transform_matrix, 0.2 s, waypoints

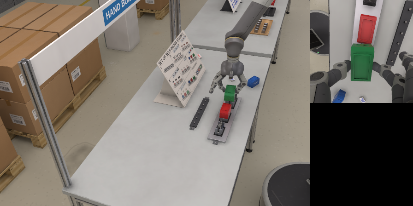R 465 -284 1000, 0 0 -100, 84 -54 0, 43, tips 0 -34 175, 30 96 176, 0 32 177, -30 95 176. Base. Camera 1157 1015 2028, -17 -78 -60, -96 27 -7
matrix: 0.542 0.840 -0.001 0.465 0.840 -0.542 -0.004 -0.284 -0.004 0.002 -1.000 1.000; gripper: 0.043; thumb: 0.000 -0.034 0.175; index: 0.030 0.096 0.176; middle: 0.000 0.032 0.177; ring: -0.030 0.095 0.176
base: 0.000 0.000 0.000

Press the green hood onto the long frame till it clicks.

matrix: 0.603 0.798 -0.001 0.441 0.798 -0.603 -0.004 -0.317 -0.003 0.002 -1.000 0.992; gripper: 0.028; thumb: 0.000 -0.006 0.165; index: 0.030 0.095 0.176; middle: 0.000 -0.010 0.159
